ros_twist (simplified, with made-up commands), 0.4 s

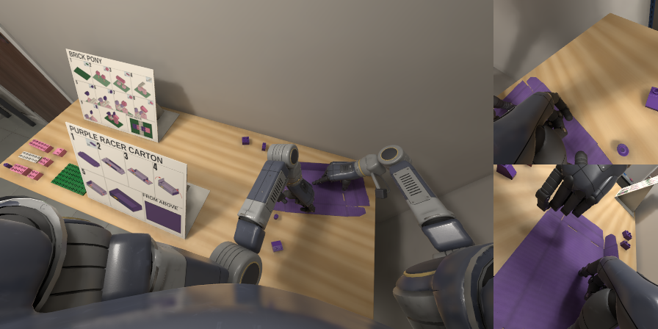R 441 -287 792, 1 -1 -100, 13 99 -1, 68, tips 15 -9 124, 15 105 124, 6 44 73, -10 41 65, -21 39 59. L 334 -135 820, -7 16 -98, 31 94 13, 31, tips 16 -15 108, 16 -79 108, 6 -44 74, -10 -40 66, -22 -39 60. Base. Camera 97 7 1478, 51 5 -86, 9 -100 0

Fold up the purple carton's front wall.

right_twist: {linear: {x: 0.000, y: 0.000, z: 0.000}, angular: {x: 0.00, y: 0.00, z: 0.00}}
right_gripper: {position: 0.067}
right_thumb: {thumb_x: 0.000, thumb_y: 0.000, thumb_z: 0.000}
right_index: {index_x: 0.000, index_y: 0.000, index_z: 0.000}
right_middle: {middle_x: 0.000, middle_y: 0.000, middle_z: 0.000}
right_ring: {ring_x: 0.000, ring_y: 0.000, ring_z: 0.000}
right_little: {little_x: 0.000, little_y: 0.000, little_z: 0.000}
left_twist: {linear: {x: -0.013, y: -0.010, z: -0.034}, angular: {x: -0.01, y: 0.08, z: -0.36}}
left_gripper: {position: 0.031}
left_thumb: {thumb_x: 0.000, thumb_y: 0.000, thumb_z: 0.000}
left_index: {index_x: 0.000, index_y: 0.000, index_z: 0.000}
left_middle: {middle_x: 0.000, middle_y: 0.000, middle_z: 0.000}
left_ring: {ring_x: 0.000, ring_y: 0.000, ring_z: 0.000}
left_little: {little_x: 0.000, little_y: 0.000, little_z: 0.000}
cmd_vel: {linear: {x: 0.000, y: 0.000}, angular: {z: 0.000}}
